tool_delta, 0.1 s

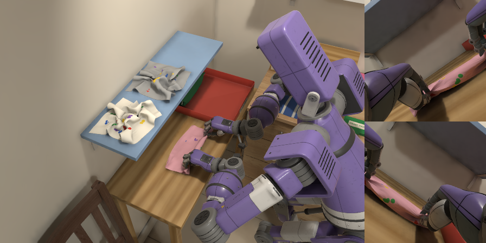R 67 1137 974, -50 83 24, -74 -56 37, 0, tips 16 43 123, 21 55 125, 4 53 124, -12 50 122. L -13 1140 818, -49 83 27, 73 56 -40, 0, tips 17 -45 122, 21 -59 126, 4 -57 124, -13 -53 122. Base. Camera 1168, -3 73 68, 100 4 0

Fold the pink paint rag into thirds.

R500497499510499501500t499500500i499498499m500503501r500506500 L500503498490499498500t499504501i500503499m500499500r500495500 B500500500
